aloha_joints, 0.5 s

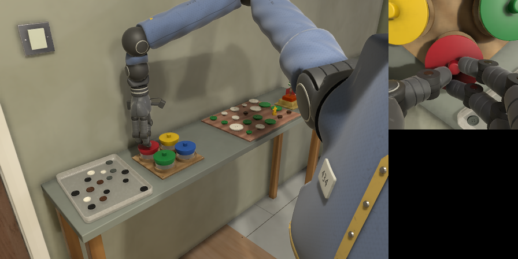R joints -11 112 -1 116 -69 14 41, 538 -645 80, -1 0 -100, 18 98 -1, 0, tips 0 -13 176, 15 15 178, -15 2 175. Torso joints 552. Base. Camera 387 376 612, -2 -90 -44, -100 4 -3
[-0.192, 1.961, -0.020, 2.022, -1.210, 0.240, 0.714, 0.00, 0.000, -0.013, 0.176, 0.015, 0.015, 0.178, -0.015, 0.002, 0.175, 0.552, 0.000, 0.000, 0.000]

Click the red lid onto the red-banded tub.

[-0.211, 1.963, -0.029, 2.018, -1.183, 0.231, 0.714, 0.00, 0.000, -0.004, 0.172, 0.015, 0.003, 0.174, -0.015, 0.002, 0.175, 0.552, 0.000, 0.000, 0.000]
